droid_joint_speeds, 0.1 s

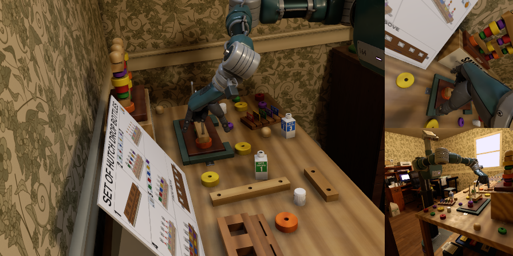R joints 96 10 -103 87 59 -91 94, 590 44 114, -5 -17 -98, 95 -30 0, 71, tips 15 -12 123, 15 106 124, 6 44 76, -10 40 68, -21 38 64. Torso joints 704. Base. Camera 712 920 572, -9 -89 -45, -98 15 -10

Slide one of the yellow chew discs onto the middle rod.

[0.00, 0.00, 0.00, 0.00, 0.00, 0.00, 0.00, 0.26, 0.000, 0.000, 0.000, 0.000, 0.000, 0.000, 0.000, 0.000, 0.000, 0.000, 0.000, 0.000, 0.000, 0.000, 0.000, 0.000, 0.000, 0.000, 0.00]
